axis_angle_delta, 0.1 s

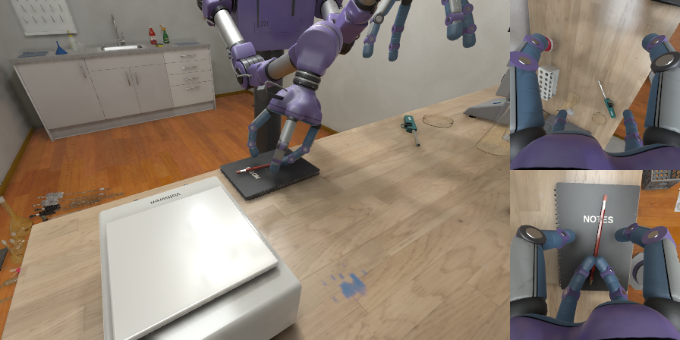R 715 -249 31, 9 -36 -93, -84 48 -27, 50, tips 0 -60 179, 60 0 179, 1 10 176, -9 -3 175. L 740 74 275, 32 -3 -95, -32 -94 -8, 195, tips 0 110 179, 110 0 179, 0 -110 179, -110 0 179. Camera 1210 -471 345, -80 26 -54, 32 95 -2

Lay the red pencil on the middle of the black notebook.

right position: 0.0 -0.1 -0.1; rotation: -0.14 -0.31 -0.94 0.1; gripper: 3.5; thumb: 0.0 -0.1 0.1; index: 0.0 0.0 0.0; middle: -0.3 -0.5 -0.3; ring: 0.6 0.4 -0.4
